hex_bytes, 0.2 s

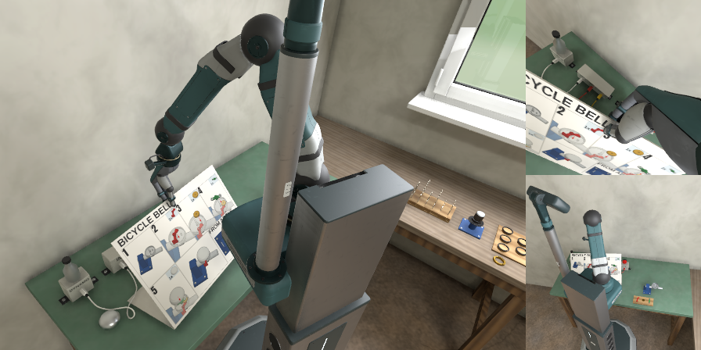R -217 698 737, 36 86 -36, -67 50 54, 0, tips 13 39 124, 20 50 125, 2 52 126. Camera 953, 5 61 79, 100 -9 0

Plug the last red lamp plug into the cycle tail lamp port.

800800800800800800FFF800800800800800800800800800
